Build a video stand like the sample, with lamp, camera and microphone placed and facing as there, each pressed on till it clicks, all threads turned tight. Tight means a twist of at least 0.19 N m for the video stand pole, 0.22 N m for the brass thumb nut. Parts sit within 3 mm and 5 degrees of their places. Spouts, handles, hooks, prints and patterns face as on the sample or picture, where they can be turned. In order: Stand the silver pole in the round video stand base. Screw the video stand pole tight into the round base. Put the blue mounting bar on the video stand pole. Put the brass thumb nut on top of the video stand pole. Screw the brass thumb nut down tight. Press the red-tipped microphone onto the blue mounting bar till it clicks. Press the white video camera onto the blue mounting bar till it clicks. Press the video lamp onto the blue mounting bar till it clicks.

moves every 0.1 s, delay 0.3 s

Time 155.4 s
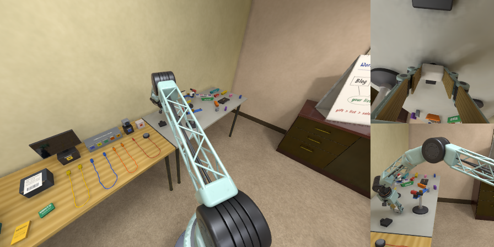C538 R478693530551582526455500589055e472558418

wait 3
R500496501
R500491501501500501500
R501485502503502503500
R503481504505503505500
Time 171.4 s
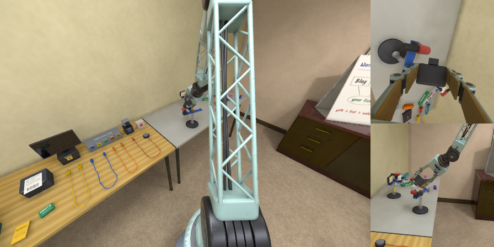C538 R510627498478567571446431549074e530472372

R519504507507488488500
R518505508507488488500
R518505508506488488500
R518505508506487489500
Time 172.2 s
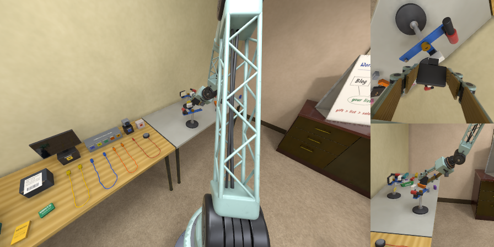C538 R527630505473562574413452509074e543478379

R514509509507488488500
R513510509507488488500
R513510509506488488500
R512510509506488489500
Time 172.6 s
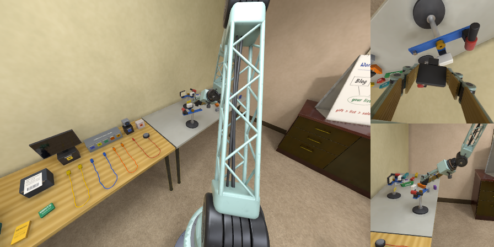C538 R534634508470559575406469487074e549483383

R510510508506489490500
R509508507506491491500
R506505505504493494500
R504503502502496496500
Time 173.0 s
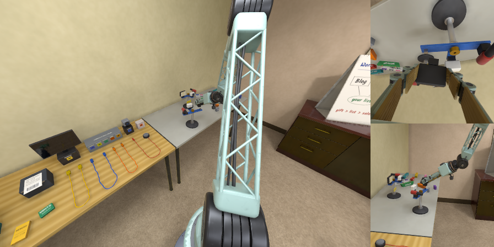C538 R539638512466558574407488467074e555489388

R502501501
hold
hold
hold
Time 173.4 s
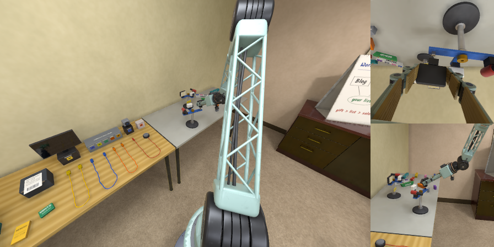C538 R542641515463558573410499456074e559493391

R501506500500499500500
R501511500
R501510500
R500506499
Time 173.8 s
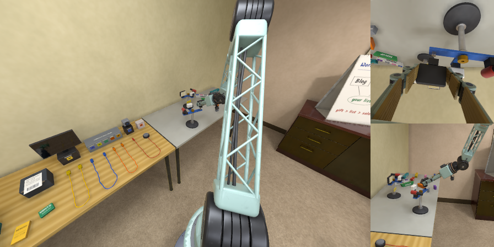C538 R542641515464558573410500456074e559493391

R500505499
R500506501
R500506500
R500505499
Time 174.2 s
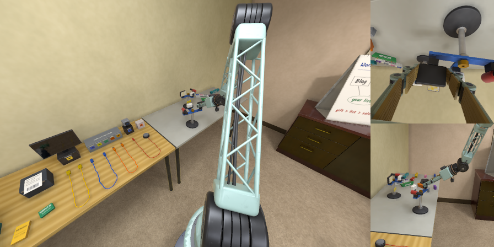C538 R542645515463557573411500455074e560496393

R500504499
hold
hold
R500504501
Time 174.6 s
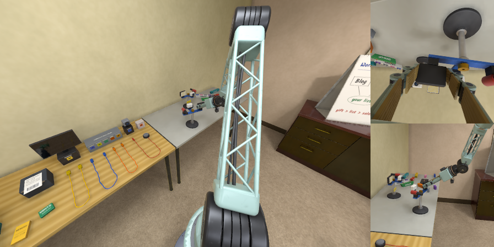C538 R542648515463558573411500455074e560497395

R499506502499500499500
R499509502498500499500
R499512502
R499514502497501499500
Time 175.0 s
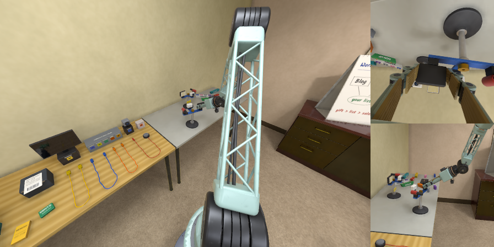C538 R542648515463557573411500455074e560498395

R498515503
hold
R499514502
R499510501498501499500
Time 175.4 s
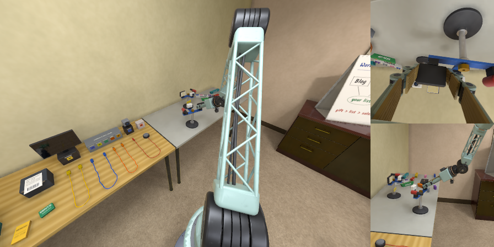C538 R542648516463557573411500454074e560498396

R500506500
R500502498499501500500
R501499498500501500500
R500498498
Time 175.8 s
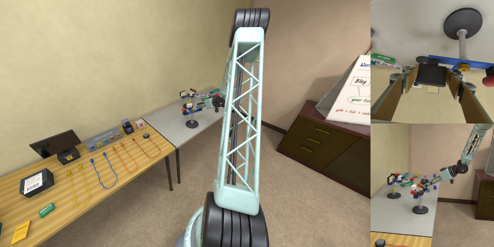C538 R542648516463557573411500454074e560498396

hold
hold
R501500499500499500519
R501500500
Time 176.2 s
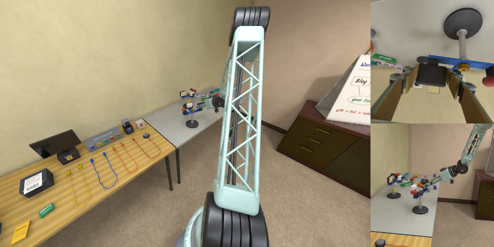C538 R542648515464557574410500456074e560498395

hold
R500500499
R501498497500500500500
R503495493
R507490487
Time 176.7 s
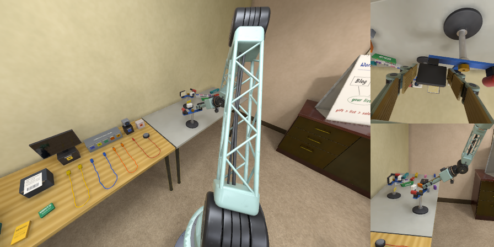C538 R542648515463557573411500455092e560498395

R509486482
R511482476
R513478473
R514479473
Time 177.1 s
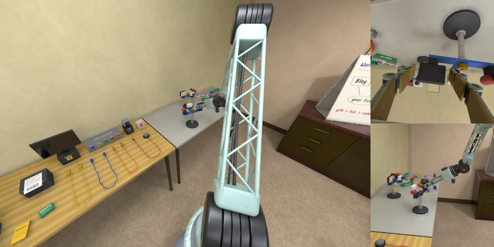C538 R544646512464557574410501456094e561495392

R512482476
R508487483
R505492490
R502497496
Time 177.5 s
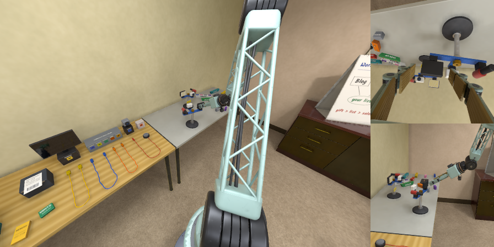C538 R549637501464557574410501456094e564486383

R500500499
hold
hold
hold
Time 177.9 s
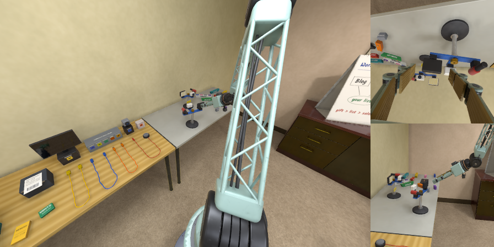C538 R552633496464557574410500456094e565482378

hold
hold
hold
hold
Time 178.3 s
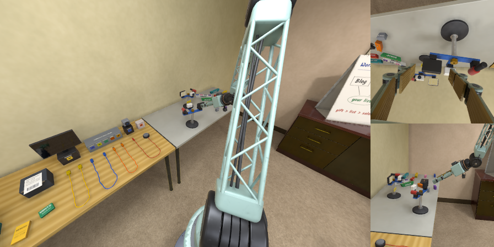C538 R552633496463557573411500455094e565482378

hold
hold
hold
hold
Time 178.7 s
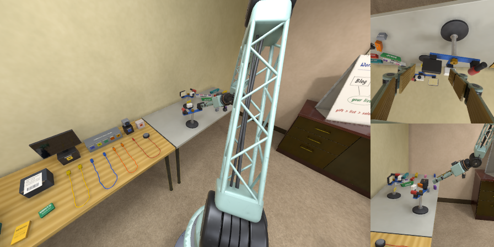C538 R552633496463557573411500455094e565482378

done
